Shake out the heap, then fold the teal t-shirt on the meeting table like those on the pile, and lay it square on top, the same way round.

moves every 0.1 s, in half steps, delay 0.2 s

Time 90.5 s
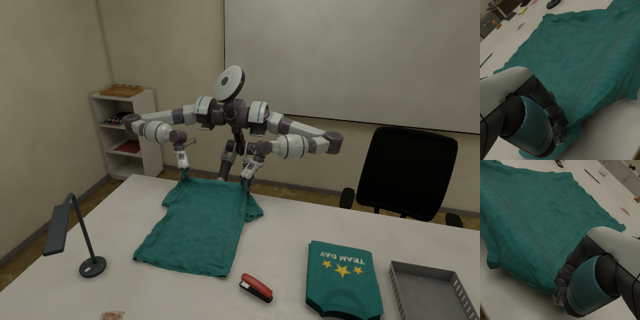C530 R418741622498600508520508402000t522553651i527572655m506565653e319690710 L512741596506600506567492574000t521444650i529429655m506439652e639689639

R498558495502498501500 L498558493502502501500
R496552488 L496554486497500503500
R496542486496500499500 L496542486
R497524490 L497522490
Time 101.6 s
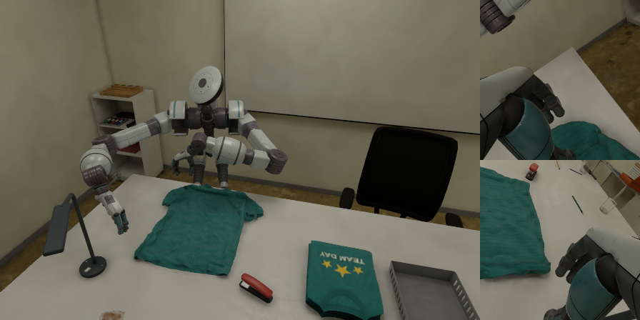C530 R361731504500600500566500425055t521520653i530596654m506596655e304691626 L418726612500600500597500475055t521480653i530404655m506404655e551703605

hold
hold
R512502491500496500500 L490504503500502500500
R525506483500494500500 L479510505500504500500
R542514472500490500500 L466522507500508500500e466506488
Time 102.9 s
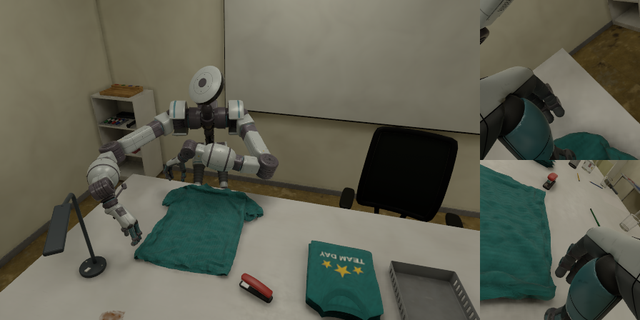C530 R378740492500600501580500440051t522522653i530594654m506595655e322697610 L404739615501600500592499462055t521480653i530404655m506404655e535711601

R521544482500490500500e533510478 L487554502499506502500e492526506
R513548488499494502500 L493560502500504500500
R506552494499496502500 L496556501500504500500
R501544498 L498546499
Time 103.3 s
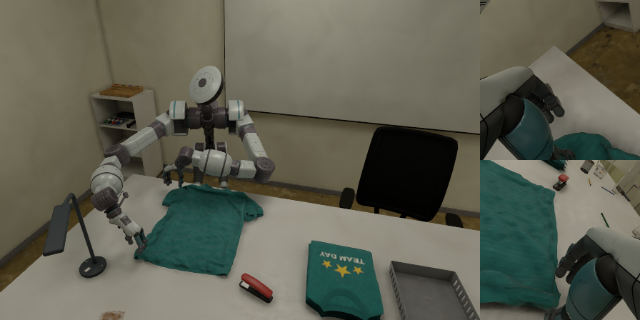C530 R382748488500600500584500446052t522522653i530594654m506594655e328698606 L401749616500600500591500458055t521480653i530404655m506404655e533716602

R500534500 L500534500
R500516500 L500518500
hold
hold
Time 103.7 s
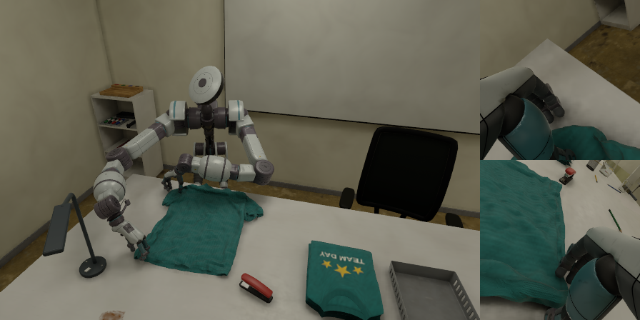C530 R383757488500600500585500448052t522522653i530594654m506594655e330703606 L400758616500600500590500456055t521480653i530404655m506404655e533721604

hold
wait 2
R502500507t500501500i500499500m500498500 L500502500t500498500i500502500m500502500
R502500511m500499500 L500504500t500497500m500501500
Rt500508499i500495499m500497499 Lt501491499i500506499m500503499
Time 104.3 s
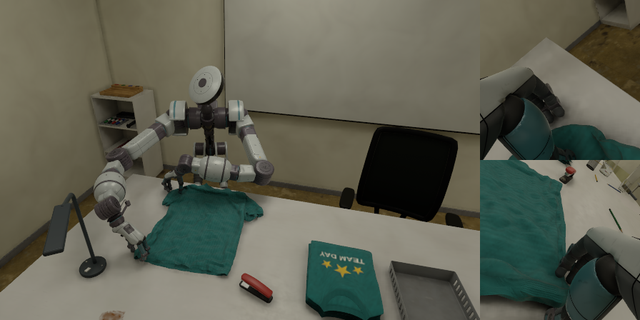C530 R383757488500600500585500448052t522522653i530594654m506594655e330703606 L400759616500600500590500456056t521480653i530404655m506404655e533721604

R501502503t500502500i500498500m500499500 Lt501485498i500510499m500505499
Rt500505500i500497500m500497500 Lt501484498i500510499m500506499
Rt500498501i500501501m500500501 Lt499505501i500497501m500500501
Lt499512502i500492501
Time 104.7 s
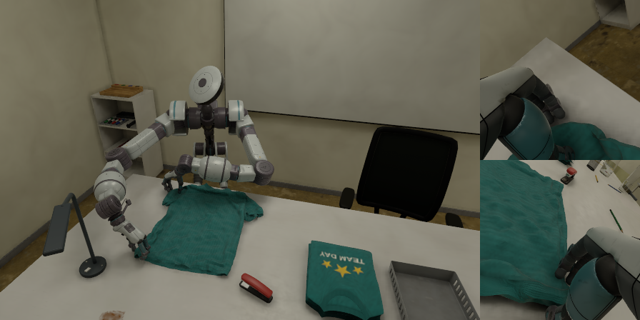C530 R383757489500600500585500448044t522526653i530591654m506592654e329704607 L400759616500600500590500456043t522472652i530410654m506407654e533721604

Ri500501500m500501500 Lt499516502i500490501
Rt500502500i500498500m500497500 Lt500503501i500501500m500502500
R500500500t500506500i500494500m500494500 Lt500493500i500509500m500506500
Ri500491500m500491500 Lt501487500i500512500m500509500
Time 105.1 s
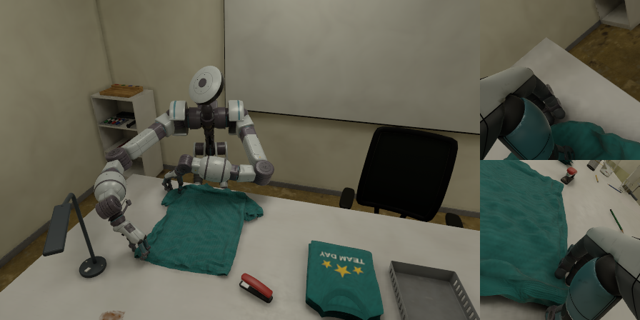C530 R384758489500600500585500448046t521525654i530592655m506592655e329704607 L400759616500600500590500456049t521476653i530407655m506408655e533721604

Rt500505500i500494500 Lt500493500i500505500m500505500
Rt500505500i500494500m500494500 Lt500495500i500504500m500506500
Lt500499500m500501500
Rt500505499i500496499m500497499 Lt501487497i500509498m500504498
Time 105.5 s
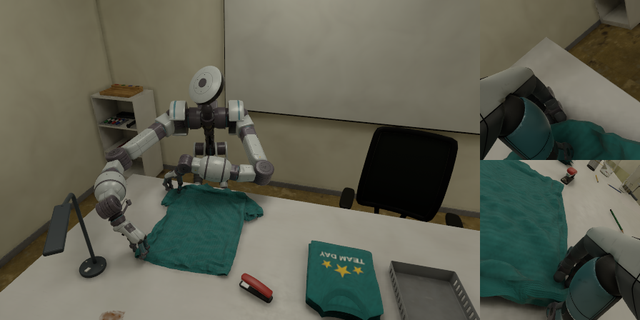C530 R384758489500600500585500448032t522531653i530584655m506584655e329704607 L400759616500600500590499456033t521469654i530417655m506415655e533721604

Rt501516496i500489497m500493498 Lt503476493i500516495m500508497
Rt502525492i499483495m500490497 Lt503470490i499519493m500510496
Rt503528489i499481493m500489496 Lt503476491i499515495m500509497
Rt502521492i500486495m501491497 Lt502483493i500512496m500507498
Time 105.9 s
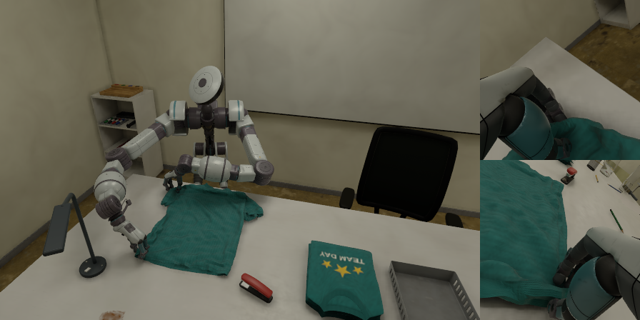C530 R384758489500600500585500448019t522538652i530577654m506579654e329704607 L400760616500600500590499456015t522458651i530426653m506420653e533721604

Ri500486495 Lt502482493i500513496
Rt502518493m500495499 Lt502481493i500515495m500504500
Rt502519492i499484494m500494498 Lt502480492i499516494m500505499
Rt502520492i499482494m500493498 Lt502479492i499517494m500506499
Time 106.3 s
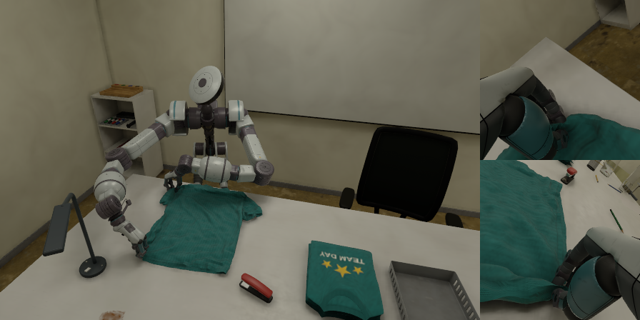C530 R384758489500600500585500448000t523552649i530570652m506569652e329704607 L400760616500600500590500456000t523450649i530430652m506429651e533722604

Rt503521491 Lt502478491i499518493m501506498
Rt503522491i500481493m500493498 Li500519493
Rt503523490i500481492m500493497 Lt503477490i501520493m501506498
Rt503524490i499480492m501493497
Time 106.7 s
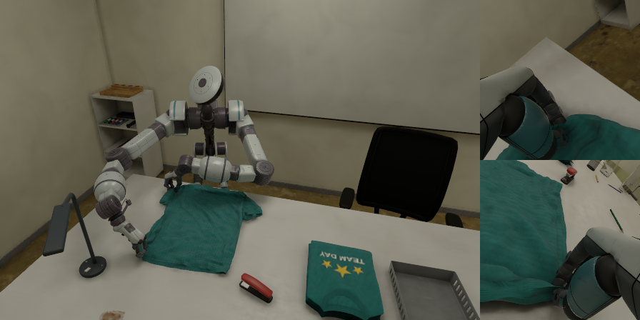C530 R384758489500600500585500448000t522551650i529569653m506567652e329704607 L400760616500600500590500456000t522450650i528430653m506431652e533722604

Lt503476490m500507498
Lt502474489i498520492
Rt504525489i501479491m500493497
Ri501479491 Li497521491m500506497
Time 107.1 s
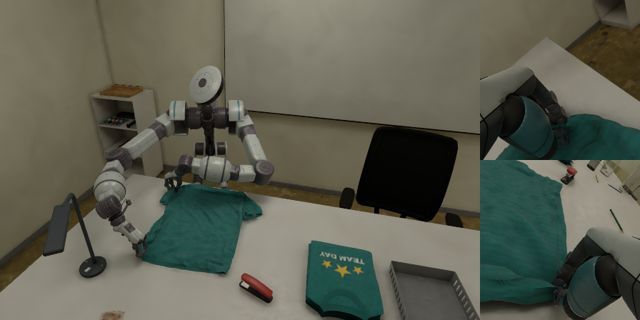C530 R384758489500600500585500448000t521552650i528569654m506566652e329704607 L400760616500600500590500456000t523450651i532431654m506433652e533722604

Rm500492497 Lt502473488m500507497
hold
hold
Rt503525489i497479491
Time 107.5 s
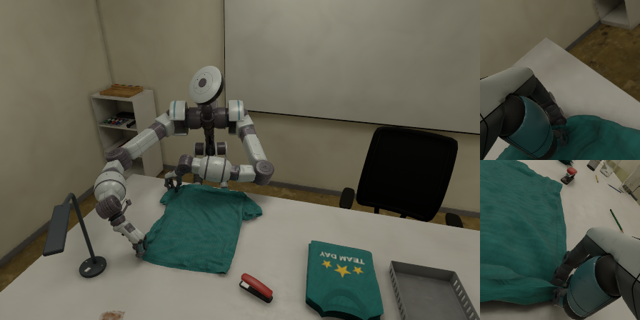C530 R384758489500600500585500448000t522552650i532568654m505565653e329704607 L400760616500600500590500456000t521450651i528431654m506434652e533722604

hold
hold
Rt505526489i502478491m501492497
hold
hold
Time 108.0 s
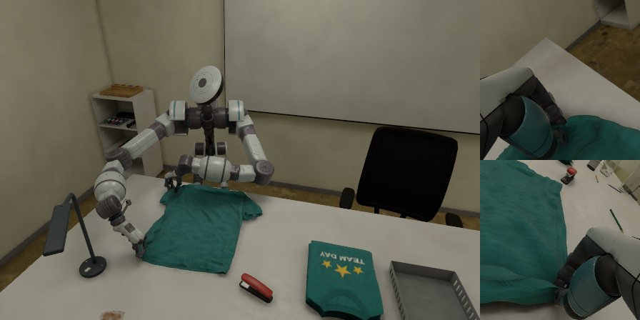C530 R384758489500600500585500448000t520552651i527569654m505565653e329704607 L400760616500600500590500456000t521450651i528431654m506434652e533722604

Rt503526488m502491496
hold
hold
Rm500491495
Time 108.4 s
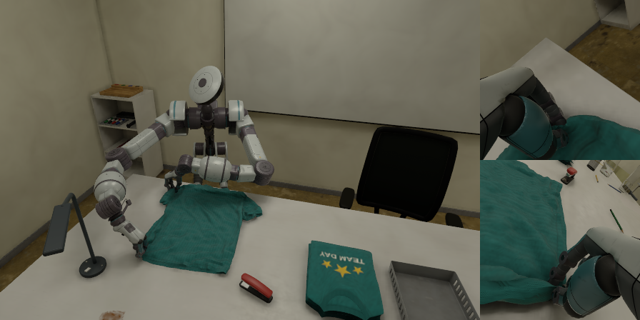C530 R384758489500600500585500448000t523553651i538565654m505564653e329704607 L400760616500600500590500456000t521450651i528431654m506434652e533722604

hold
R496496501t502527488 L500496500500498500500
R487490500 L502484501
R480480502 L503470503500494500500
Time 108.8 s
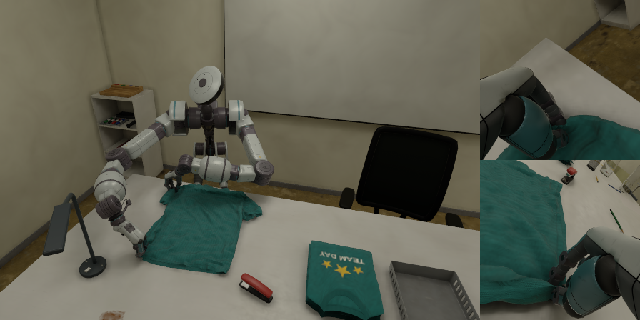C530 R384758489500600500585500448000t524553651i538565654m505564653e329704607 L400759616500600500590500456000t521450651i528431654m506434652e533722604

R478474503 L507458505500492500500
R485468501500498500500 L512452502500492500500e513472494
R496468499 L517450500500490500500e519466494
R508468496500496500500 L525452496500490500500
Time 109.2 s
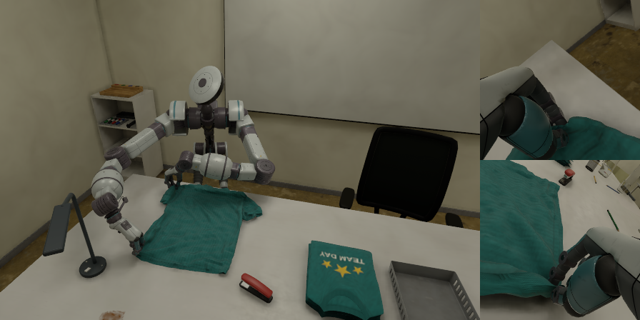C530 R380753489500600500585500448000t524553651i538566654m505564653e327702608 L401753617500600500592500460000t521450651i528431654m506434652e534719603

R512468496 L532456492500490500500
R515470493500498500500e510480489 L537460492500490500500
R517474493500496500500 L541468493500490500500
R520476492 L543472492500492500500
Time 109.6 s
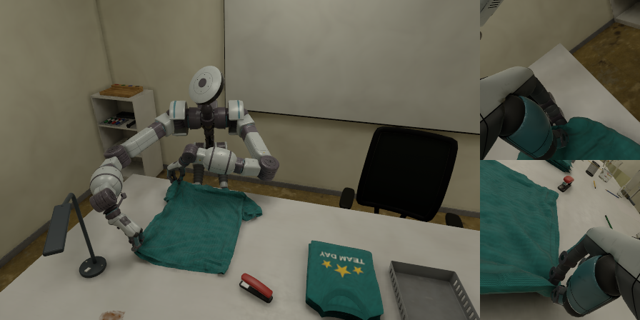C530 R381747489500600500586500450000t524553651i538566654m505564653e328699607 L407743616500600500594500467000t521450651i528431654m506434652e539713603

R524482492500496500500 L544476490500494500500
R529484491500496500500 L544478488500494500500
R533486490500494500500 L550482486
R531488492 L546488489501496498500
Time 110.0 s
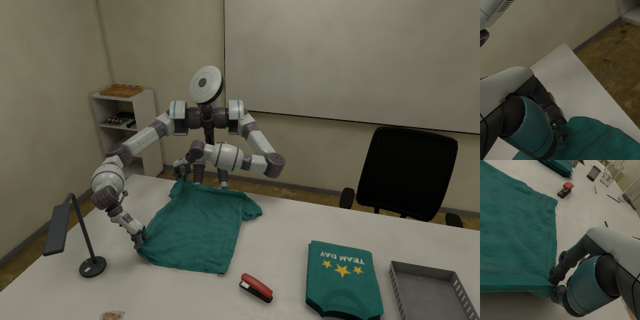C530 R386742487500600500588500452000t524553651i538566654m505564653e331696604 L416738614500600500596500472000t521450651i528431654m506434652e548710606

R528492493500496500500 L537492492
R515496495 L522496493500498500500
R507498498 L510498497
hold
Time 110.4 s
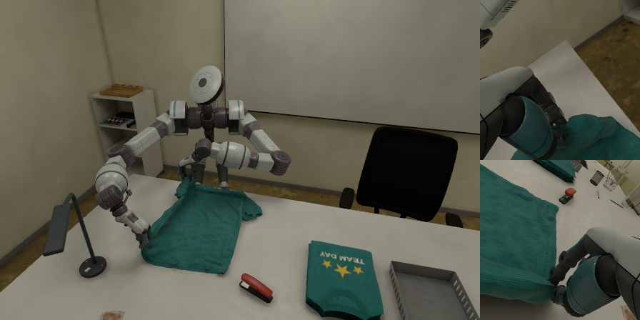C530 R392740485500600500589500455000t524553651i538566654m505564653e336695601 L425735612500600499597500474000t521450651i528431654m506434652e558708610

hold
hold
hold
hold
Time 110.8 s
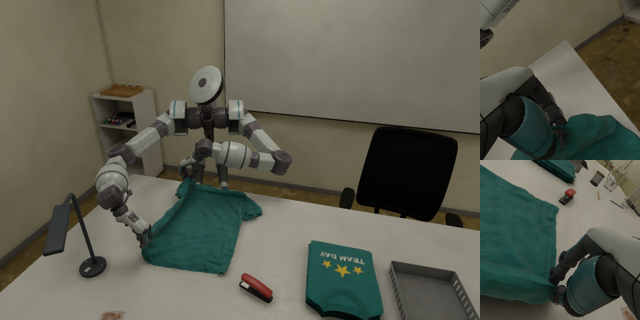C530 R392740486500600500589500455000t524553651i538566654m505564653e336695601 L425735612500600500597500475000t521450651i528431654m506434652e558708610

hold
hold
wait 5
R508504496 L508502496500498500500
R515508495 L517506493
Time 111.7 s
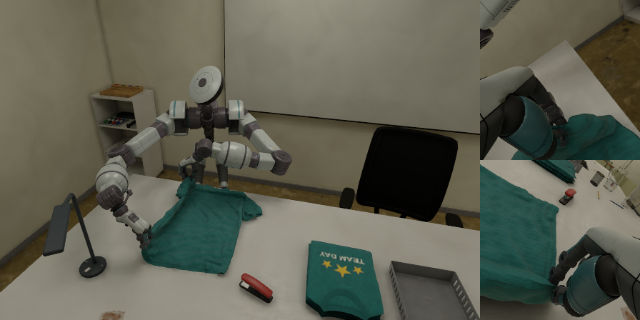C530 R392740485500600500589500455000t524553651i538566654m505564653e336695601 L425735612500600500597500475000t521450651i528431654m506434652e558708610

R526514492500498500500 L529512491500496500500e530498517
R531516490 L535516491500496500500
R531520490500498500500 L538520490500496500500
R529520491 L535522491500496500500
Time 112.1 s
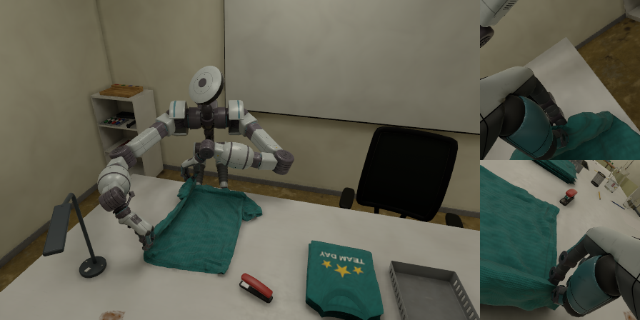C530 R396742484500600500590500456000t524553651i538566654m505563653e338696599 L429737610500600500597500477000t521450651i528431654m506434652e562708612

R524522492500498500500e520500490 L533524490500494500500
R522522493 L531526492
R522522493500498500500 L528528493500496500500
R519526494 L526532492501496498500
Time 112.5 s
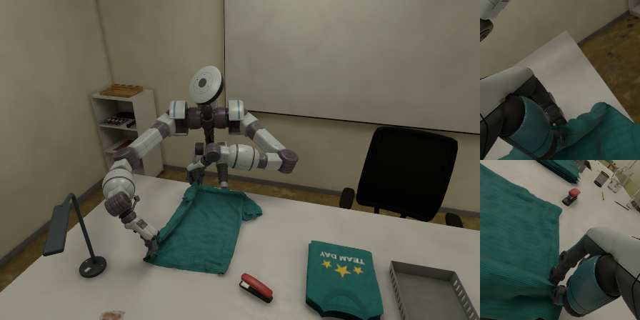C530 R402747482500600500590500457000t524553651i538566654m505563653e344697597 L437742608500600500598500480000t521450651i528431654m506434652e570710619

R517526493500498500500 L524534492501494498500
R517526495 L522534493
R511522498 L517530495500496500500
R507516498499498502500 L511522498
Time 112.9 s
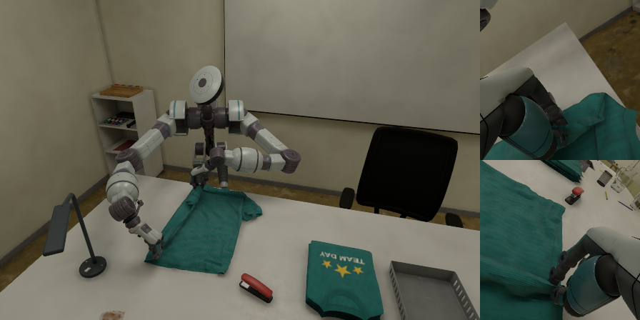C530 R405751481500600500591500458000t524553651i538566654m505563653e348699596 L442748607500600500599500483000t521450651i528431654m506434652e574713623

R504508499 L504512499
R502504501 L502504501
hold
L500500500
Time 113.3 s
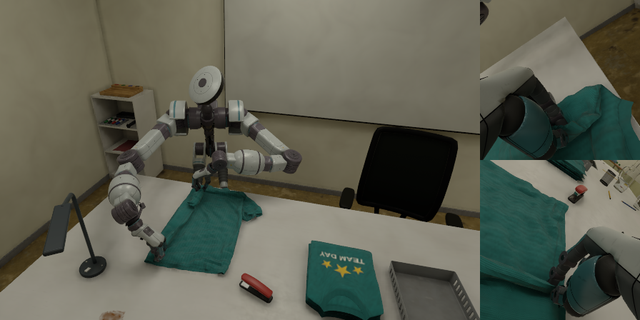C530 R407754481500600500591500459000t524553651i538566654m505563653e350700595 L443752606500600500599500484000t521450651i528431654m506434652e576715626

hold
hold
R502500501
hold
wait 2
